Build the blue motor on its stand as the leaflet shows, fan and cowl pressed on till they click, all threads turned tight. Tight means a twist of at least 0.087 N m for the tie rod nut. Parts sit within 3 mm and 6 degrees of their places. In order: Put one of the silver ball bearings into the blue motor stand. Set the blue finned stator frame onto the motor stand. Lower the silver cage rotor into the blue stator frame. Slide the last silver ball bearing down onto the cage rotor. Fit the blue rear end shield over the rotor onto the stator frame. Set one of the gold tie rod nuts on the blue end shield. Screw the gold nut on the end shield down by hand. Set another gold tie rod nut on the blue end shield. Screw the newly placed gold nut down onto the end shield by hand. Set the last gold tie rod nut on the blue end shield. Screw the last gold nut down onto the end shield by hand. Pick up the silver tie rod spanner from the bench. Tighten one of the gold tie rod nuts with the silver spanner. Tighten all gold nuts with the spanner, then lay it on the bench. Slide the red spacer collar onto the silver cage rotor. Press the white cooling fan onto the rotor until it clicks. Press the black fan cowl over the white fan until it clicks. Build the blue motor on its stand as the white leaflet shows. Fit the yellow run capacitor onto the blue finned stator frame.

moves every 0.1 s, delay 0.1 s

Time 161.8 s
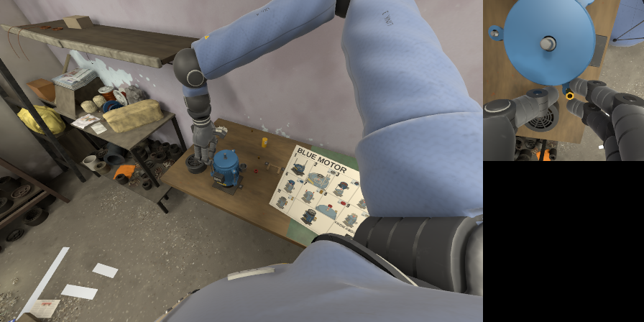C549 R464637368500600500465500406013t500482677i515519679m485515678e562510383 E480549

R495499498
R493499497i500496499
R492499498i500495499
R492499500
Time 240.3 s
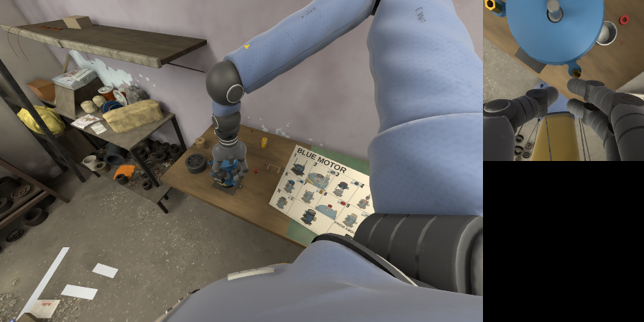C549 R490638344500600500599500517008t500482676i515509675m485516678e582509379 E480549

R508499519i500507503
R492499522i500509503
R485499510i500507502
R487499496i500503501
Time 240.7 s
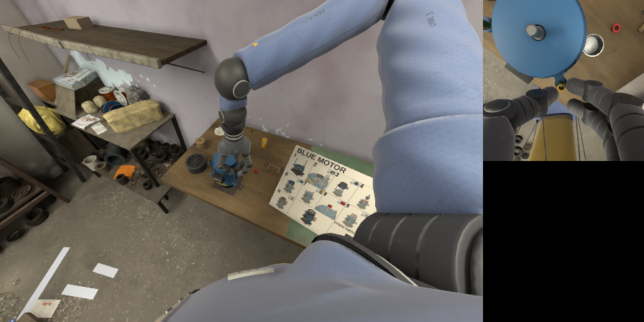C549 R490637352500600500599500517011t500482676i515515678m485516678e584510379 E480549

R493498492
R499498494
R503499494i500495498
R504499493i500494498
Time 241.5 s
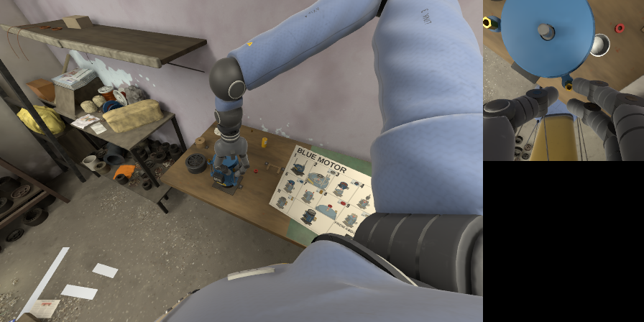C549 R490637348500600500599500517013t500482676i515520679m485516678e583509379 E480549

R497499492i500490497
R495498493
R494498494i500488496
R493499495
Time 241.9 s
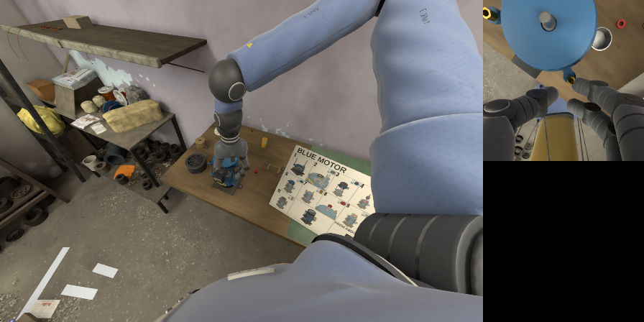C549 R489637346500600500599500517014t500482676i515521679m485516678e581508380 E480549

R495499492i500487495
R500498490i500486495
R510498498i500487495
R517499509i500500501
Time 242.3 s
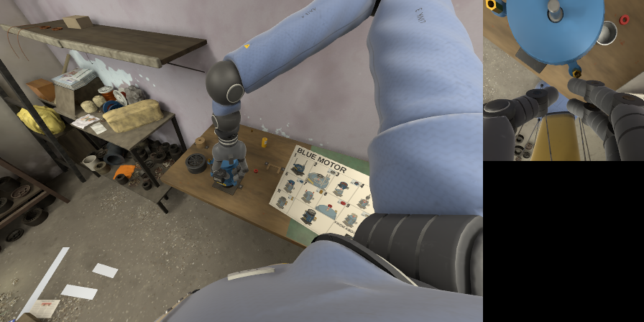C549 R490637344500600500599500517008t500482676i515509675m485516678e583509379 E480549

R508499519i500507503e521504496
R493498522i500509503
R489498514
R494499504
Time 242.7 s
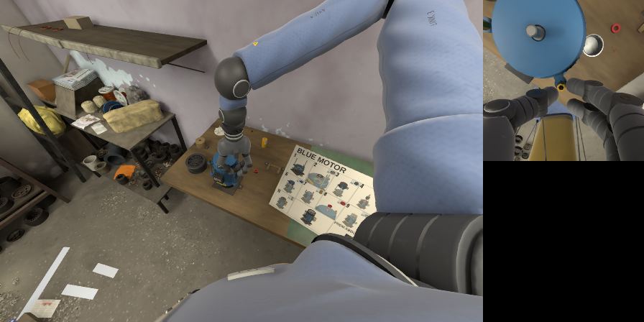C549 R491637352500600500599500517011t500482676i515515678m485516678e585510379 E480549

Ri500501500
hold
R500499498
hold
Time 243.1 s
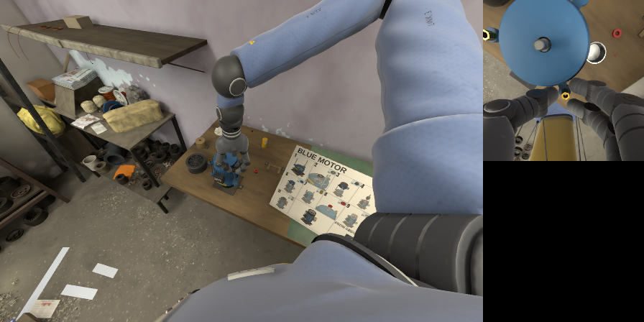C549 R491637352500600500599500517011t500482676i515516678m485516678e586510379 E480549

hold
R498499498
hold
hold
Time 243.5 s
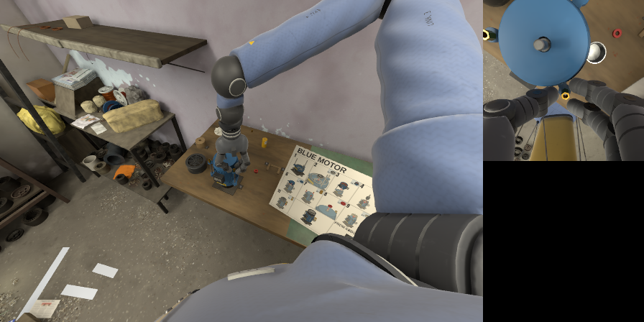C549 R490637352500600500599500517011t500482676i515516678m485516678e586510379 E480549

hold
R496499495
R493499491
R494499492
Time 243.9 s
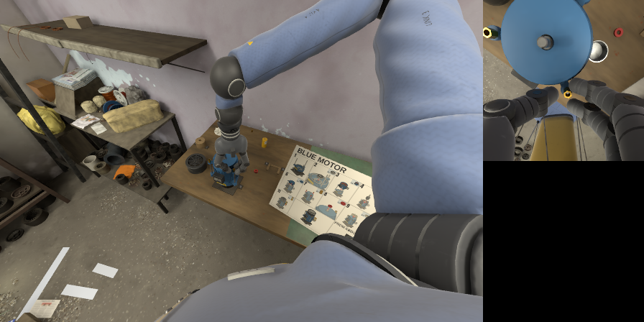C549 R489637351500600500599500517012t500482676i515518678m485516678e583509379 E480549

Ri500498500
R501499495i500495499
R503499494i500494499
R503499493i500493498
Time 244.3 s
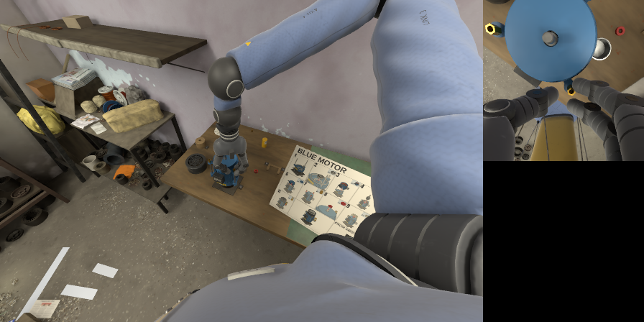C549 R490637350500600500599500517014t500482676i515521679m485516678e583509379 E480549

R501499493i500492498
R500499493i500492498
R498499493i500491498
R496499493i500490497
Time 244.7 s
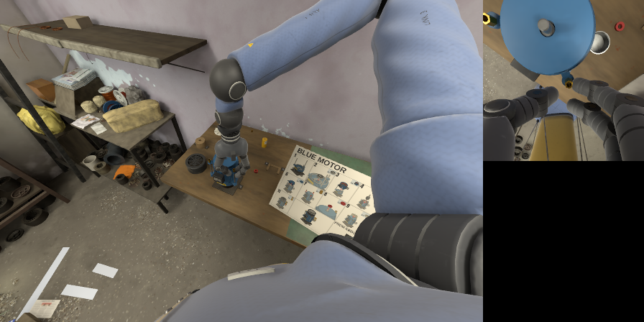C549 R490637347500600500599500517013t500482676i515520680m485516678e583509379 E480549

R495499493i500489497
R494499495i500488496
R493499496i500488496
R496498492i500487495
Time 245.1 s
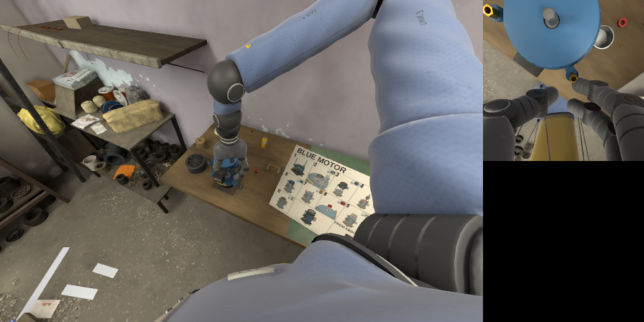C549 R489638346500600500599500516014t500482676i515521680m485516678e580509380 E480549

R500498490i500486495e504500499
R510499499500499500500i500488495e517501496
R517499510i500502501e530504494
R507498519i500507503e522505496
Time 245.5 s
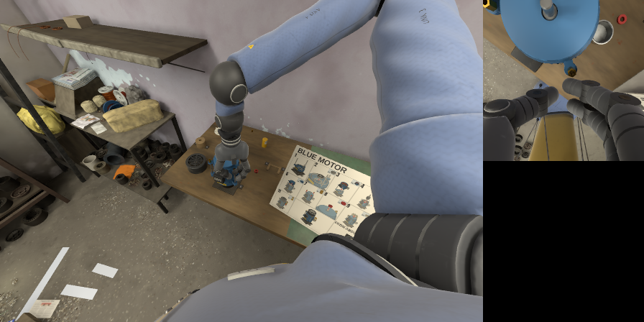C549 R493637346500600500599500517007t500482676i515508675m485516678e586509379 E480549

R492498521i500509503e504505501
R485499510i500506502e492502503
R487499496i500503501e490500503
R493499493e495499501
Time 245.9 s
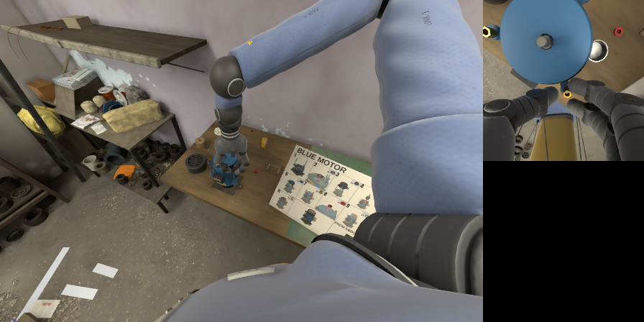C549 R489637351501600500599499517013t500482676i515519679m485516678e583509379 E480549

R499499495i500497499e503502500
R502499495i500494498
R504499494
R503499492i500493498
